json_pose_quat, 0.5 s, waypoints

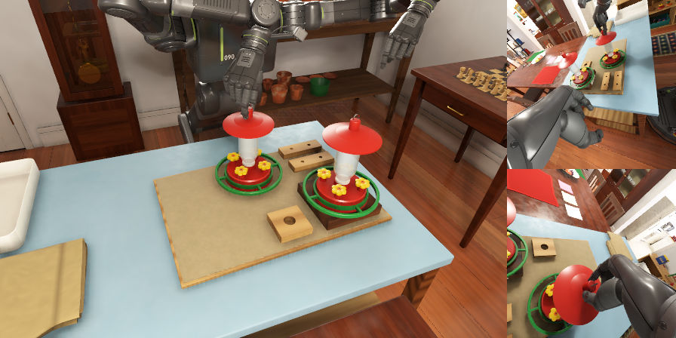R 462 -141 1015, 0 -1 -100, 66 -75 1, 6, tips 16 33 124, 16 64 125, 7 45 63, -10 43 56, -22 42 51. L 418 326 1053, -15 -9 -98, -51 86 0, 26, tips 15 -18 124, 15 -76 126, 6 -44 74, -10 -40 66, -21 -39 59. Base. Camera 1129 -451 1405, -71 35 -61, 43 90 1
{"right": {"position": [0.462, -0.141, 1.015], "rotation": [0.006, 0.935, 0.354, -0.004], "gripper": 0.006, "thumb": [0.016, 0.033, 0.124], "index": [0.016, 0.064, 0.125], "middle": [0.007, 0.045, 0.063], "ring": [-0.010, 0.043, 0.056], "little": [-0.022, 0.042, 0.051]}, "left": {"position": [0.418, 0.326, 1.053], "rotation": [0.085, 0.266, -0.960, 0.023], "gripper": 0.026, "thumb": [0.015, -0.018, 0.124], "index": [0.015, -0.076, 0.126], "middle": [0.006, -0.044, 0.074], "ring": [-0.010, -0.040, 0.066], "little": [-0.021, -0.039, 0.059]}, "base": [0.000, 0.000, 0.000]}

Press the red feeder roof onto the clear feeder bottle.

{"right": {"position": [0.462, -0.141, 1.016], "gripper": 0.000, "thumb": [0.017, 0.049, 0.119], "index": [0.018, 0.048, 0.120], "little": [-0.021, 0.041, 0.051]}, "left": {"gripper": 0.027, "index": [0.015, -0.075, 0.126]}}
